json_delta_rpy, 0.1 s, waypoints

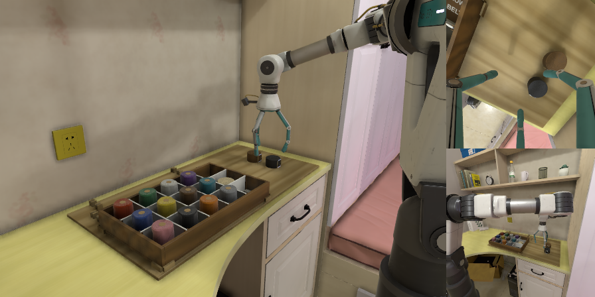R 356 -602 96, 0 1 -100, -40 -92 0, 110, tips 0 -61 200, 53 30 199, -53 30 199. Base. Camera 199 515 494, 26 -91 -34, -96 -28 0

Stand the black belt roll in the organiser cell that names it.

{"arm": {"position": {"x": -23.7, "y": -57.5, "z": -7.7}, "rotation": {"roll": -0.3, "pitch": 0.0, "yaw": 0.0}, "thumb": {"thumb_x": 0.0, "thumb_y": -0.3, "thumb_z": 0.0}, "index": {"index_x": -0.2, "index_y": -0.4, "index_z": -0.1}, "middle": {"middle_x": 0.2, "middle_y": -0.4, "middle_z": -0.1}}, "base": {"forward": -0.1, "left": -0.1, "turn_left": 0.0}}
